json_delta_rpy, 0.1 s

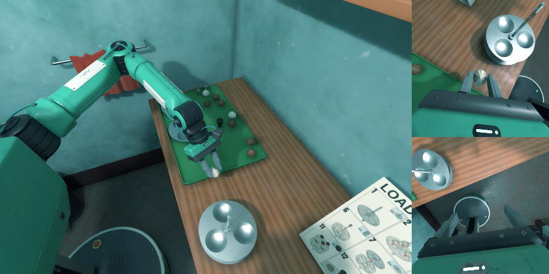R 451 -218 302, 0 0 -100, 0 -100 0, 110. L 579 172 124, 28 -44 -85, -84 -54 0, 33. Base. Camera 517 -195 706, 7 66 -74, 99 -16 -4

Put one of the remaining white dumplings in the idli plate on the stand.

{"left": {"position": {"x": -2.4, "y": -23.2, "z": 1.9}, "grip": 0.28}}
